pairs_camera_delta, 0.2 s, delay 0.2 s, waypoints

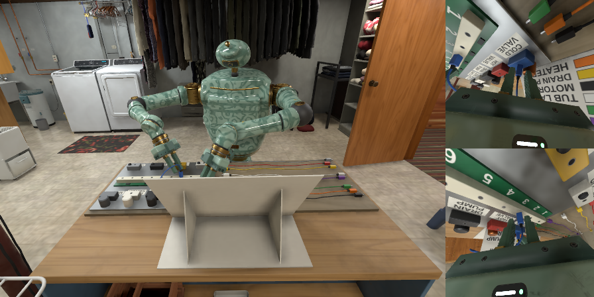R -192 86 887, 49 87 4, 59 -37 72, 21. L -73 130 789, -45 89 7, 57 34 -75, 21. Base. Camera 537, -3 -90 -43

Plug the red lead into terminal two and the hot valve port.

R: position x=-27 y=-72 z=-15 rotation rx=-0.4 ry=-0.1 rz=+0.4 | L: position x=+22 y=-74 z=-15 rotation rx=+0.1 ry=+0.3 rz=+0.1 grip=+1 | base forward=+0 left=+0 turn_left=+0.0
